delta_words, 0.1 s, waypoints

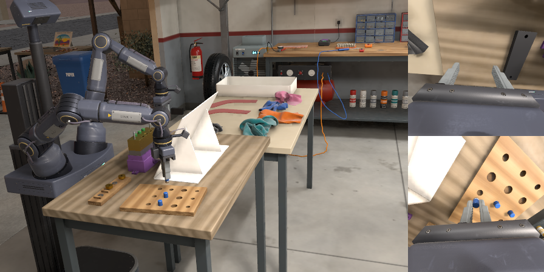R -182 648 1457, 0 100 0, 42 -1 -91, 14. L -241 611 2073, 0 100 0, -34 0 -94, 74. Base. Camera 723, -2 33 94, 100 6 0

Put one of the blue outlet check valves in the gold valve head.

R left 18 up 18 away 12 ccw 1 close 14 L right 0 B500500500
